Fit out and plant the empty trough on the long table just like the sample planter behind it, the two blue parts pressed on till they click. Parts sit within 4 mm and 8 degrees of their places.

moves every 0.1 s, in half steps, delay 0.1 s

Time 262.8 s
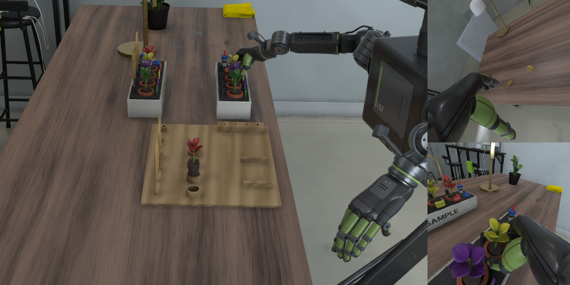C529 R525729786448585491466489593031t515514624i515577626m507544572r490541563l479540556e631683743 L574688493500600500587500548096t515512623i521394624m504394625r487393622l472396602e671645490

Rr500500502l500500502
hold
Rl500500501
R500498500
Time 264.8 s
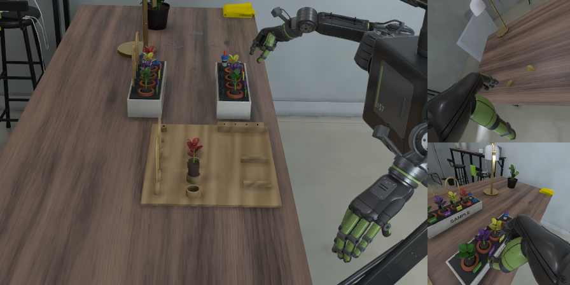C529 R540704757450586488465492593029t515517624i515577626m507544574r490541566l479539560e649677738 L574688493500600500587500548096t515512623i521394624m504394625r487393622l472396602e671645490

R471514397497498499500
R470514395
R470516395496500498500
R470516395
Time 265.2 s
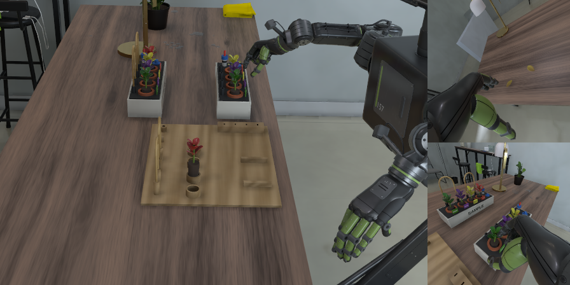C529 R533707734450585486464494593029t515517624i515577626m507544574r490541566l479539560e639677743 L574688493500600500587500548096t515512623i521394624m504394625r487393622l472396602e671644490

R471516397498498497500e411484522
R471514397e400482520
R470514395497498499500
R468514396
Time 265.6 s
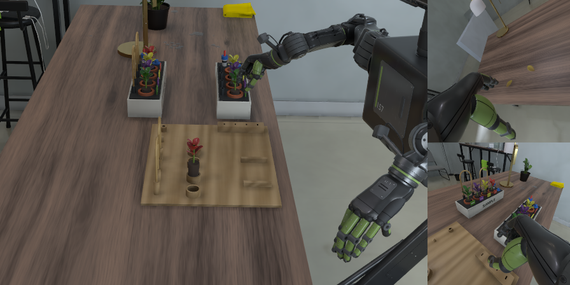C529 R528710714451586485463495593029t515517624i515577626m507544574r490541566l479539560e623674746 L574688493500600500587500548096t515512623i521394624m504394625r487393622l472396602e671644490

R469514398497500499500
R471514397
R471514394496498498500
R470514395
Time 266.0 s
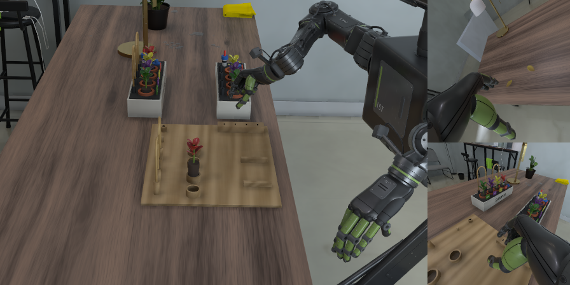C529 R521713692451586483463497593029t515517624i515577626m507544574r490541566l479539560e592663744 L574688493500600500587500548096t515512623i521394624m504394625r487393622l472396602e671644490

R470512395
R471514394497500499500
R473514395496498498500
R474514397
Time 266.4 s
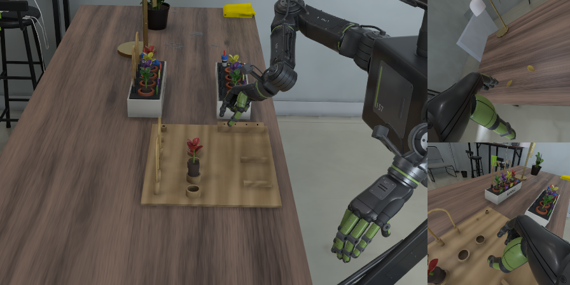C529 R514717666452586481462499593029t515517624i515577626m507544574r490541566l479539560e557655722 L574688493500600500587500548096t515512623i521394624m504394625r487393622l472396602e671644490

R474516397e427526407
R476526405497500499500e443548416
R479538420e461558428
R485538442497498499500e477552448
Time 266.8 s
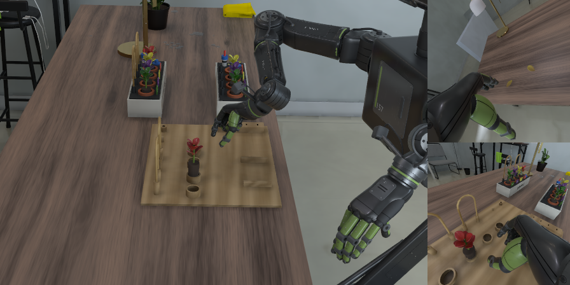C529 R508723646453586480463501593029t515517624i515577626m507544574r490541566l479539560e544664704 L574689492500600500587500548096t515512623i521394624m504394625r487393622l472396602e671644490

R493532471e491538477
R498522494
hold
hold
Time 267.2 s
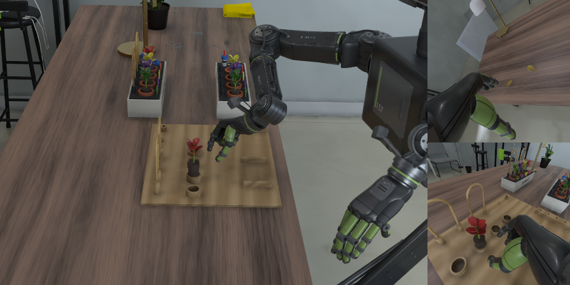C529 R507728642453586479462502592029t515517624i515577626m507544574r490541566l479539560e543669700 L574689493500600500587500549096t515512623i521394624m504394625r487393622l472396602e671644490

hold
hold
hold
hold
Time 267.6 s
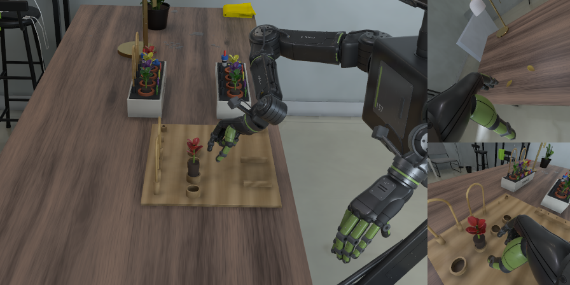C529 R507728642453586479462502592029t515517624i515577626m507544574r490541566l479539560e543669700 L574689493500600500587500548096t515512623i521394624m504394625r487393622l472396602e671644490

hold
R503498505
hold
hold
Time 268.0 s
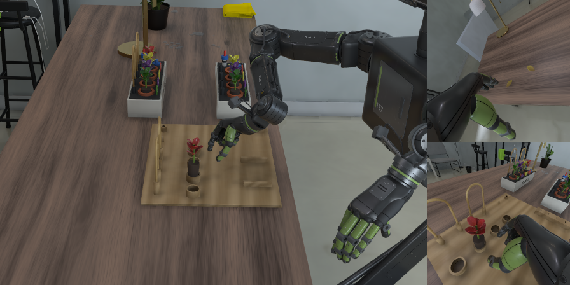C529 R507728642453586479462502592029t515517624i515577626m507544574r490541566l479539560e543669701 L574689493500600500587500548096t515512623i521394624m504394625r487393622l472396602e671644490

hold
R491504501
R479510502499500498500
R468516500
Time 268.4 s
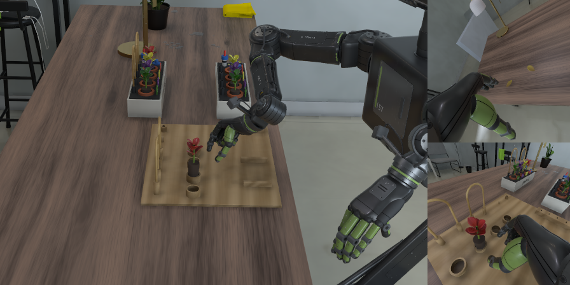C529 R506729642453586479462502592029t515517624i515577626m507544574r490541566l479539560e543669701 L574689493500600500587500548096t515512623i521394624m504394625r487393622l472396602e671644490

R462520497
R459522496
R459520496
R466516496e495504486
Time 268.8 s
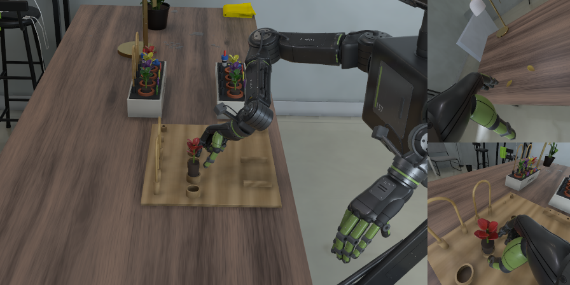C529 R498734641454586479462502592029t515517624i515577626m507544574r490541566l479539560e543671699 L573689493500600500587500548096t515512623i521394624m504394625r487393622l472396602e671644490

R477512499e496498491
R488506501
hold
hold
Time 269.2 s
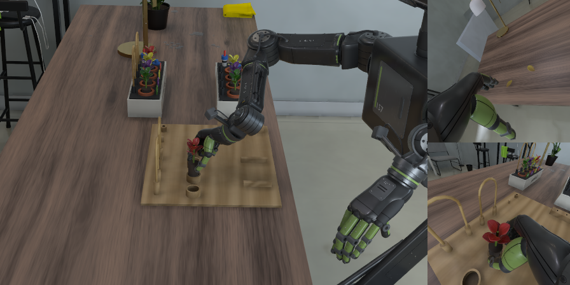C529 R493736640454586479462502592029t515517624i515577626m507544574r490541566l479539560e542671697 L573689492500600500587500548096t515512623i521394624m504394625r487393622l472396602e671644490

hold
hold
Rt500505500i500495500
hold
